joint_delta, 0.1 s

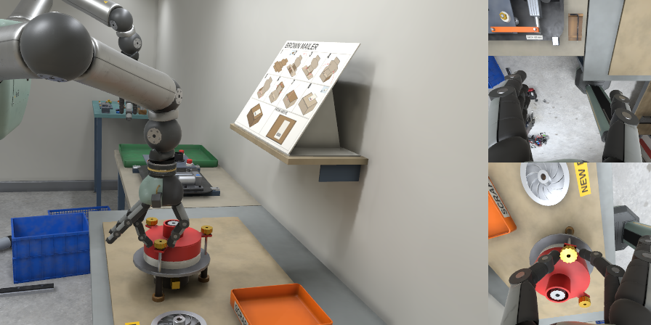R joints 107 57 -119 116 -72 1 -26, 459 -308 154, 1 0 -100, -99 11 -1, 29, tips 0 -24 145, 23 101 131, 0 23 147, -23 101 131. L joints -8 132 7 126 -60 30 -129, 398 391 323, 0 0 -100, 0 -100 0, 126, tips 0 76 145, 23 -74 147, 0 -74 147, -23 -74 147. Torso joints 837. Base. Camera 372 -1280 572, 25 94 -23, 97 -24 8

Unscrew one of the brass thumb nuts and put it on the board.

R477508532497484496774501t500499500i500502499m500500500r500502499 B500500500
